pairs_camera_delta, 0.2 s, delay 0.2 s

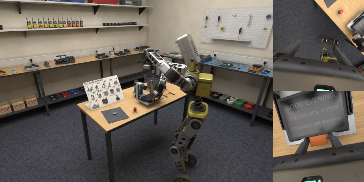R 206 91 1828, -23 75 63, 76 -26 59, 66. L 94 -97 1333, 1 92 39, 38 -37 85, 110. Base. Camera 874, -1 -92 -39

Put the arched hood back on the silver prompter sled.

R: position x=+21 y=-39 z=-15 | L: position x=+0 y=+0 z=+0 | base forward=+0 left=+0 turn_left=+0.0
